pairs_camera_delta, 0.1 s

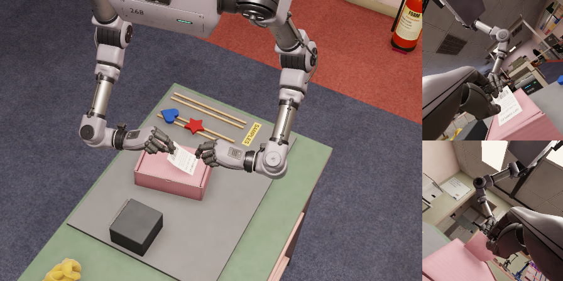R -125 27 1846, 81 52 27, 54 -51 -67, 0, tips 16 41 123, 21 53 125, 5 51 125, -12 43 55, -28 40 51. L -22 49 1830, -75 26 61, 62 62 49, 14, tips 15 -32 125, 22 -61 125, 5 -61 125, -11 -40 66, -27 -37 59. Base. Camera 1595, 6 -63 -77

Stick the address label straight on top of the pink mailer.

R: position x=-13 y=+8 z=+14 rotation rx=+0.7 ry=-1.9 rz=+1.6 thumb thumb_x=+0 thumb_y=+9 thumb_z=-4 index index_x=-1 index_y=-8 index_z=-3 middle middle_x=+0 middle_y=-5 middle_z=-3 ring ring_x=+0 ring_y=+0 ring_z=+0 little little_x=+0 little_y=+0 little_z=+1 | L: position x=-18 y=-4 z=+2 rotation rx=+0.0 ry=+0.0 rz=+0.0 thumb thumb_x=+0 thumb_y=+0 thumb_z=+0 index index_x=+0 index_y=+0 index_z=+0 middle middle_x=+0 middle_y=+0 middle_z=+0 ring ring_x=+0 ring_y=+0 ring_z=+0 little little_x=+0 little_y=+0 little_z=+0
